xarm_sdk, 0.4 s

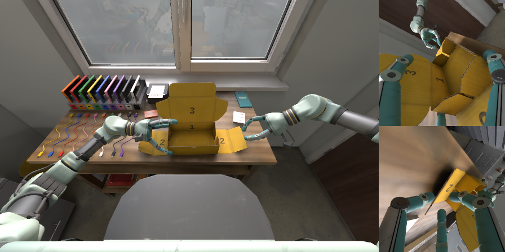R 465 -256 57, 4 72 -69, -2 69 72, 33, tips 0 -25 146, 21 12 146, -21 12 146. L 463 72 76, 0 -99 -14, -87 7 -49, 142, tips 0 86 144, 58 -33 151, -72 -44 145. Base. Head 0 49. Camera 103 -1 534, 65 0 -76, 0 -100 0
right.set_servo_cartesian([464.8, -255.5, 57.4, 133.5, 2.3, 179.3])
right.set_gripper_position(199)
right.move_thumb(0.0, -24.7, 146.5)
right.move_index(21.3, 12.3, 146.4)
right.move_middle(-21.5, 12.3, 146.2)
left.set_servo_cartesian([462.8, 71.7, 75.5, -105.5, -59.2, -166.8])
left.set_gripper_position(850)
left.move_thumb(0.0, 86.2, 144.3)
left.move_index(57.7, -33.3, 151.1)
left.move_middle(-72.1, -43.6, 144.9)
base.move(0.0, 0.0, 0.0)
head.move(0.0, 48.9)

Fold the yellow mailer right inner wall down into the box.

right.set_servo_cartesian([466.2, -248.4, 46.6, 133.0, 2.2, 179.3])
right.set_gripper_position(124)
right.move_thumb(0.0, -20.2, 145.5)
right.move_index(16.2, 9.3, 145.0)
right.move_middle(-16.5, 9.3, 144.7)
left.set_servo_cartesian([462.9, 71.5, 75.6, -105.4, -59.1, -166.9])
left.set_gripper_position(751)
left.move_thumb(2.0, 72.9, 149.0)
left.move_index(53.4, -31.2, 151.7)
left.move_middle(-59.4, -26.6, 150.9)
base.move(0.0, 0.1, 0.0)
